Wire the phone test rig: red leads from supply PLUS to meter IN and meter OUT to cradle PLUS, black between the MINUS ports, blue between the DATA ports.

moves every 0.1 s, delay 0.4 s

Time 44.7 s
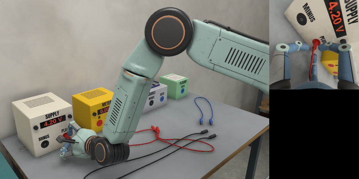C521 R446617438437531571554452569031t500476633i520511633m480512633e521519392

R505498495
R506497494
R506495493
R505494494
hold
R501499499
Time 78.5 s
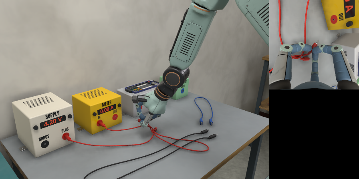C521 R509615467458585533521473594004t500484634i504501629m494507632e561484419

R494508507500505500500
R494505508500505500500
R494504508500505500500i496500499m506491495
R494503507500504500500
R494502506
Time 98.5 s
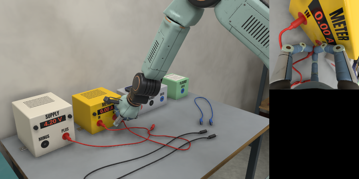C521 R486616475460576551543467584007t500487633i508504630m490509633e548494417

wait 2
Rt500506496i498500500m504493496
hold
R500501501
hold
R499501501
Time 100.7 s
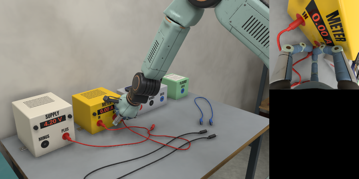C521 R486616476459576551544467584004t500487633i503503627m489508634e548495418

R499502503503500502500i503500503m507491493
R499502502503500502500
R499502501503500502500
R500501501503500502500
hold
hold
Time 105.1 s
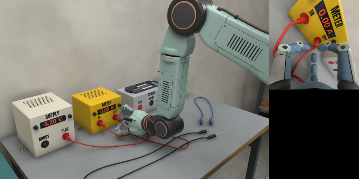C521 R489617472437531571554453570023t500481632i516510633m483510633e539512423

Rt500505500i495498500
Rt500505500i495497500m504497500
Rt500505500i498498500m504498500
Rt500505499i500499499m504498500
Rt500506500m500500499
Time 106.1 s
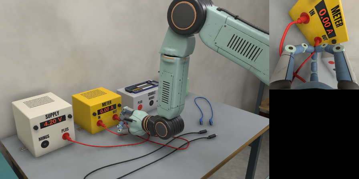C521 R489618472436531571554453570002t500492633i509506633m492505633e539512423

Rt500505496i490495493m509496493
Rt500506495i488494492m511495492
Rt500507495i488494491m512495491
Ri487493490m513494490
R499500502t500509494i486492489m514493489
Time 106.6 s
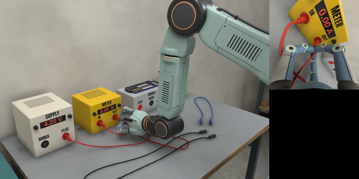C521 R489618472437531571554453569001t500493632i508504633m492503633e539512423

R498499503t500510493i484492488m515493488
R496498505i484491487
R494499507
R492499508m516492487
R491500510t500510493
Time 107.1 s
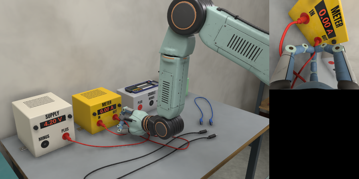C521 R489618472436531571554453570001t500493632i508504633m492503633e539512423

R491500511
R491500512
R490500513
R490500513
R490500513
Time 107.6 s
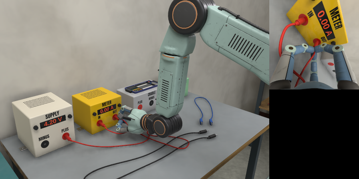C521 R488617473436531571554453570001t500492632i508503632m492504633e539512423

hold
R492500511
R494500508
R496500507
R497500505
R498500504
R498501504
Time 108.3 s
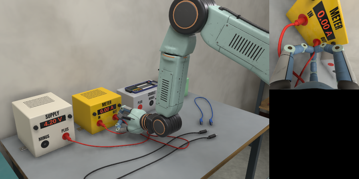C521 R488617474436532570554453570001t500491631i508503631m492503632e539512423

hold
R498500504
hold
hold
Rt500511493i485493488m515493488
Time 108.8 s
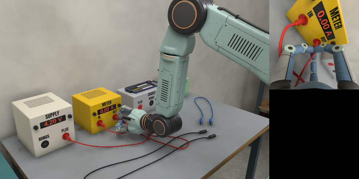C521 R488617474436531571554453570001t500492632i508503632m492503632e539512423

Rt500505495i491496492m509496492
Rt500494500i502503498m498503498
Rt500486502i511508500m489508500
Rt500485503i513509501m488509501
Rt500487501i511508502m489507502
Rt500496499i505503501m495503501
Rt500500499
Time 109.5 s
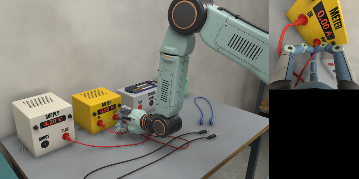C521 R488617474436531571554453570002t500491631i508503631m492503631e539512423

hold
R501500499
R503500497
R505499495
R506497493
R506495493
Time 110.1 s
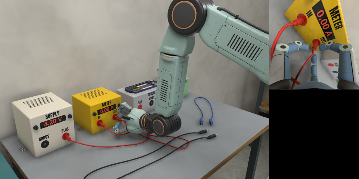C521 R487617475436531571554453570030t500477632i520511632m480511633e539512423

R505495495
R503496497
hold
R500500500
hold
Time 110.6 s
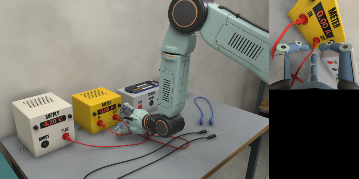C521 R490615472437531571554453570030t500477632i520511632m480511633e540510422

hold
hold
R503490497t500502499i498499499m502499499
R506480493500501499500t500504499i495498498m505497498
R511475491500506495500t500501499i499499499m502499499
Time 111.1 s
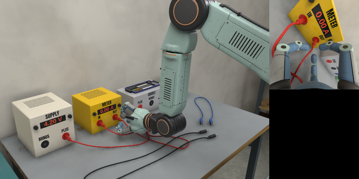C521 R491615471437531571554453569030t500477632i520511632m480511633e540509422

R515476491500513490500t500503499i496498498m504498498
R519483493497518488500t500498501i502501501m498501501
R522492496493522487500t500499501
R522500499489523489500i502501502
R520504500486524493500
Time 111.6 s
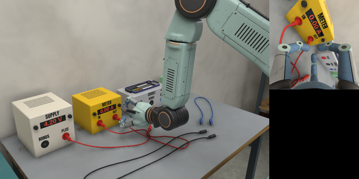C521 R495607469443534575556450566024t500480631i517510631m483510631e542501418

R520506501484525497500
R520506501481525500500
R520508502480524503500
R518509503481522505500
R515512503483519506500
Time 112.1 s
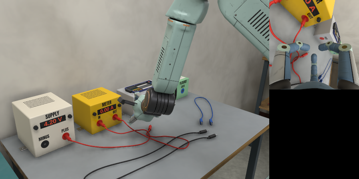C521 R507605468483556581570449550027t500479632i519511632m481510632e545489406

R513514502485516506500
R508516501490510504500
R503516501494506502500
R501511500
hold
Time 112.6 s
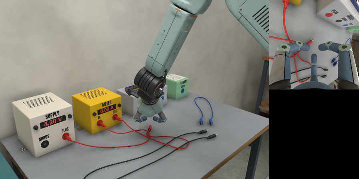C521 R518611468507580559590469531027t500479632i519511633m481511632e551486409

hold
hold
hold
R499504505500501500500
R498509510500503500500
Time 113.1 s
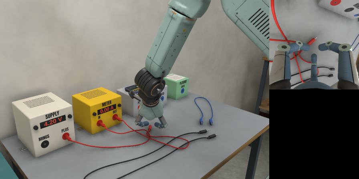C521 R519617468509585552593474526027t500479632i519511633m481511632e550488412

R498511513500503499500
R498510512500503500500
R499509507
R500509502
R500508500
R500507500500499500500
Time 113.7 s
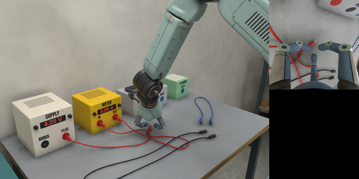C521 R519620472511585552594473523027t500479632i519511633m481511632e548492415

R500504499500494500500
R500502499500490500500
R499500499500488500500
R499500499500488500500
R500502499500493500500
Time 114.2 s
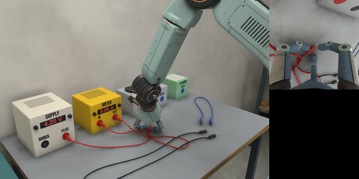C521 R519624473511585552594474522027t500479632i519511633m481511632e546496417

R500504499
hold
Rm499500501
Rt500499501
hold
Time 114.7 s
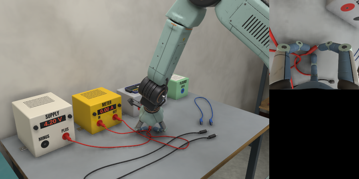C521 R518625473502585553588474539027t500479632i519511633m481511632e548494418

Rt500504501i496498500m503497501
hold
R500502501t500504500i496498500
Rt500504500i496497500m504497500
Rt500504500i496497500m504497500
Rt500504500i496497500m504497500
R500501500t500499500i500501500m504497500
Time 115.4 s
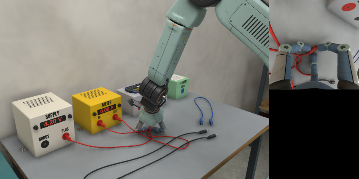C521 R518625473502585553588474539019t500483633i515509633m485509633e548494418

Rt500501498i497498498m502498498
Rt500504497i494497496m505497496
Ri494497497
hold
R500502500
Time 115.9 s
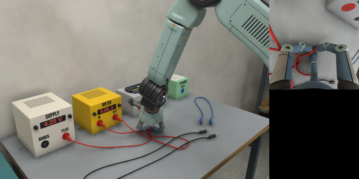C521 R518625473502585553588474539013t500485633i513507632m489507633e548494418

R500503500
hold
R500504500
hold
hold
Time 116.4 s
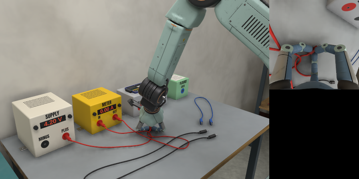C521 R518626473502585553588474539009t500486632i509506629m489508633e548495418

hold
R500501501t500505497i496497499m506495495
R500497501500499500500m507494495
R500492500
R500489500m506495496
R500487500t500504498i499500501m505495496
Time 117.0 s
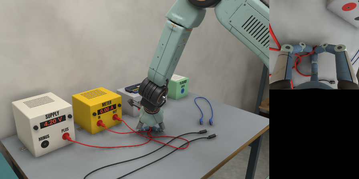C521 R518626473502585553588474539009t500486632i509506629m489508632e548495418

R500486500
R500487500
R500489500
hold
hold
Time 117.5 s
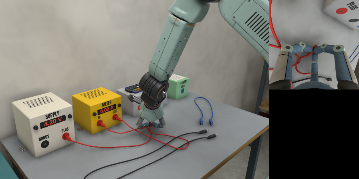C521 R518620473501585553588474540007t500486633i507504629m490508633e550491416

hold
R500500505501500500500
R501500510
R502500513502498499500
R503500515503497499500
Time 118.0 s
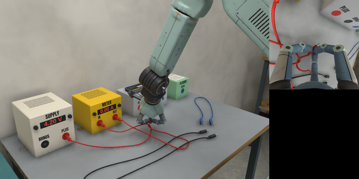C521 R518617473501585553588474540007t500486633i507504629m489508633e552489415

R502501516503495500500
R502501516503494500500
R501500516504492500500
R500500516504490501500
R499500515504489501500
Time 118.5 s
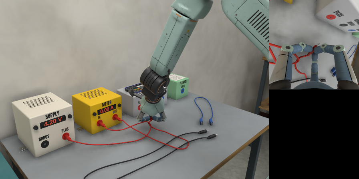C521 R519617479500583556586472541007t500486633i507504629m489508633e552490417

R498500514504488502500
R497500512504486502500
R497500510504483502500t500505497i498499500m506495495
R497500510505480502500
R497500510505479502500t500506497
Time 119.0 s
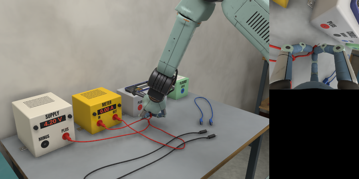C521 R518617488489579561578469554007t500486633i507504629m489508633e555491421

R498500508504480502500i497499499m508494494
R498499507504480502500t500507496i497498498
R498499506503482502500i497498498
R499500504503485502500
R500500502502491501500i499499500m507494494
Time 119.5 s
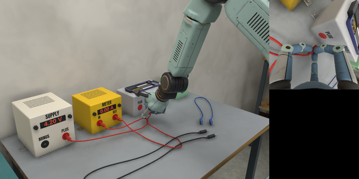C521 R516617493466573559558466575007t500486633i507504629m489508633e559492427

Rt500505497i500500502m507494495
R500500500500499500500m506494495
R500500500
hold
hold
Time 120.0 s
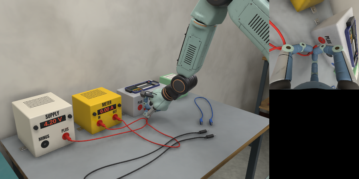C521 R515617495450569552539464585005t500487633i505503628m489508633e564494432

R498500502499500499500
R496499503498500498500
R495499504497499498500
R495499504498499498500
R498500502499500498500
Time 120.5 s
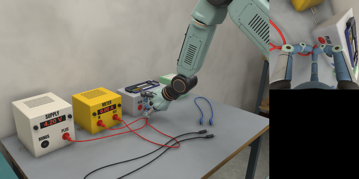C521 R515617495450570552538464585005t500487634i505503628m489508634e564494432

hold
R500500500
hold
hold
R499500501
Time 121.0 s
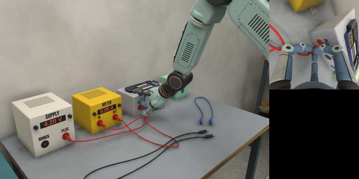C521 R513616497452573549537466587005t500487634i505503628m489508634e564494432

hold
R499500501
R499500502
R499501502
R499501502
R499500502
hold
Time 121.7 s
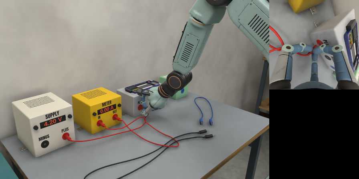C521 R513616497452573549537466587005t500487634i505503628m489508634e564494432

R499500501
R498500502
hold
R499499501
R499499501t500506496i500499500m508495494
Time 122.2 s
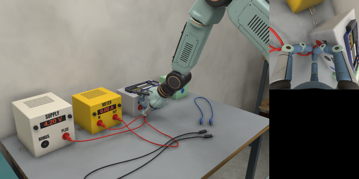C521 R512617498452573549537466587005t500487634i505503628m489508634e564495432

Ri499499500m508494494
R499500501t500507495i498499499m509494493
Rt500506496i499500500m508494494
Ri500500501m507494495
Rt500505497i501500502m506494495
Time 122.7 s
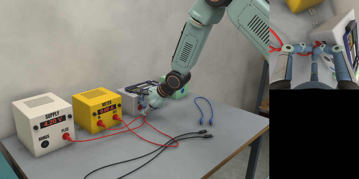C521 R512617499452573549537466587005t500487634i504502628m489508634e563495432

hold
Ri501500501
hold
hold
R500500500504499505500t500506496i498500499m508494494
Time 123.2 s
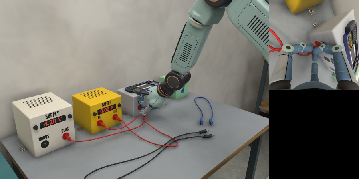C521 R511617499452573549537466587005t500487634i505502628m489508634e563495432

R500501500509499509500t500508494i496498497m510492491
R500501501512499510500t500509494i495498496m511492491
R500500501512500510500i496498497
R499500500512500511500i498499499
R499501500512500511500t500510494i498498500m511490491
R499501501512500511500
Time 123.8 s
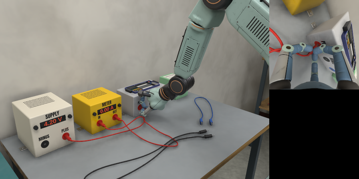C521 R511617499446564554539462584005t500487633i504502627m489508634e563497434

R498500502511500510500
R498500502507500506500t500511492i496498498m513489489
R497501503t500513491i495497497m513488488
Rt500513491i494497496m511488489
Ri494497497
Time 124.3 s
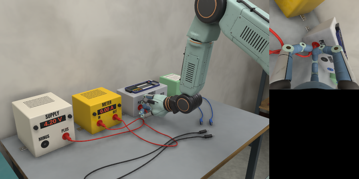C521 R511616499436539566547453574004t500487634i502501627m490509634e561506439

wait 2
R500501501t500511492i496499498m510491491
R501501500t500504495i503503502m502495496
R503502498500501501500t500496499i512508506m493501500
R506503495t500493500i514509507m490503501
R509503492500502501500t500493500
R510503490500503502500t500494500m491500502
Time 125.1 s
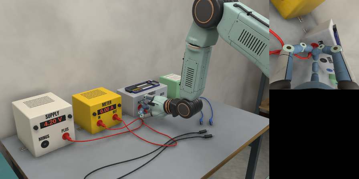C521 R510616500435534568549451572000t500488633i502500626m494508631e560510441

R507503492501502502500t500496500m496499501
R505502494501501501500
R503501497500501501500t500499500
hold
hold
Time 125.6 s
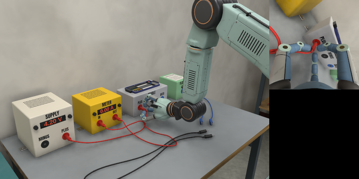C521 R514617497436532570553452570021t500481633i515509633m485511632e559511441

Rt500501499
hold
Rt500502499
Rt500505500i495497500m505498500
R500501500t500505500
R500502500t500505500m505497500
Rt500504500i495497500m505497500
Rt500504500i495497500m505497500
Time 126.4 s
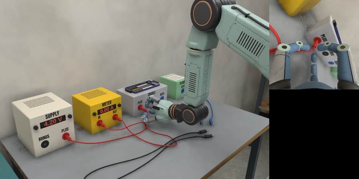C521 R515617495437531571555453569023t500480632i516509633m483510633e559512442

Rt500504500i495497500m505497500
Rt500505500i495497500m505497500
R499499502t500505500i497499500m505497500
R497499503t500505499i499500499m501500499
R495499505t500502499i497499498m503499498
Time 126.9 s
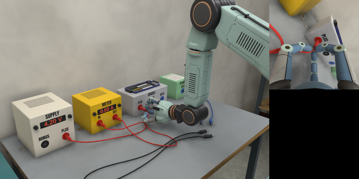C521 R515618495437531571554453569008t500486633i509505633m491506633e559512442

R494499507t500504497i493496495m507496495
R493499508
R491499509
R490500510
R491501510
